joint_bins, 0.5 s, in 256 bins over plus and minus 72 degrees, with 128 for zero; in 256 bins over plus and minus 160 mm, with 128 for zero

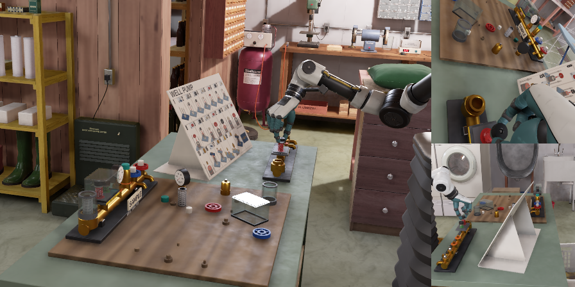R joints 26 40 85 67 -89 -47, 501 -402 1001, -1 -1 -100, 66 76 -1, 5, tips 14 33 123, 16 62 125, 6 44 72, -10 40 63, -21 39 57. Torso joints 446. Base. Camera 418 1358 1482, 16 -95 -28, -98 -18 4

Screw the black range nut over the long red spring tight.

111 112 155 56 136 228 0 128 128 128 128 128 128 128 128 125 128 128 125 128 128 127 128 128 128 128
